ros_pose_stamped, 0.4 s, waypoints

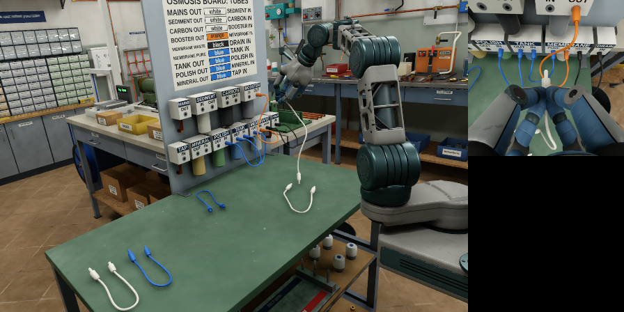R 628 -68 302, 61 3 -79, -53 -73 -43, 1, tips 0 -9 159, 10 0 160, 0 12 159, -12 0 159. Base. Camera -134 903 538, 69 -64 -34, -70 -71 -8
pose: {position: {x: 0.6276, y: -0.0679, z: 0.3020}, orientation: {x: -0.881, y: 0.346, z: -0.295, w: 0.130}}
gripper: {position: 0.0013}
thumb: {thumb_x: 0.0000, thumb_y: -0.0088, thumb_z: 0.1593}
index: {index_x: 0.0097, index_y: 0.0000, index_z: 0.1598}
middle: {middle_x: 0.0000, middle_y: 0.0115, middle_z: 0.1587}
ring: {ring_x: -0.0116, ring_y: 0.0000, ring_z: 0.1586}
base: {forward: 0.0000, left: 0.0000, turn_left: 0.000}

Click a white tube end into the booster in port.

pose: {position: {x: 0.7138, y: -0.0685, z: 0.3142}, orientation: {x: -0.880, y: 0.343, z: -0.301, w: 0.133}}
gripper: {position: 0.0000}
thumb: {thumb_x: 0.0000, thumb_y: 0.0051, thumb_z: 0.1515}
index: {index_x: -0.0102, index_y: 0.0000, index_z: 0.1487}
middle: {middle_x: 0.0000, middle_y: -0.0051, middle_z: 0.1496}
ring: {ring_x: 0.0059, ring_y: 0.0000, ring_z: 0.1497}
base: {forward: 0.0001, left: 0.0000, turn_left: 0.000}
